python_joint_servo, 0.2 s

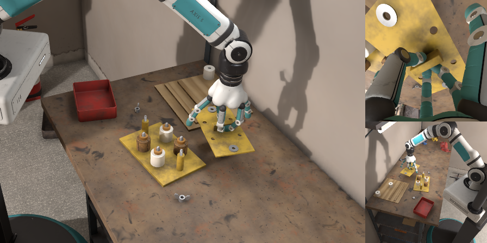R joints -9 49 82 0 50 78, 674 103 112, -1 0 -100, 37 -93 0, 12, tips 0 -13 145, 89 -29 145, 7 13 145, -7 12 145, -89 -29 145. Torso joints 749. Base. Camera 583 -946 948, -2 78 -62, 100 7 7
arm.servo_j([-0.165, 0.850, 1.431, -0.002, 0.871, 1.364])
arm.gripper.move(0.012)
arm.move_thumb(0.000, -0.013, 0.145)
arm.move_index(0.089, -0.029, 0.145)
arm.move_middle(0.007, 0.013, 0.145)
arm.move_ring(-0.007, 0.012, 0.145)
arm.move_little(-0.089, -0.029, 0.145)
torso.move(0.749)
base.move(0.000, 0.000, 0.000)

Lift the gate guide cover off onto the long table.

arm.servo_j([-0.162, 1.005, 1.226, 0.004, 0.911, 1.461])
arm.gripper.move(0.014)
arm.move_thumb(-0.001, 0.017, 0.120)
arm.move_middle(-0.002, -0.012, 0.128)
arm.move_ring(0.003, -0.015, 0.125)
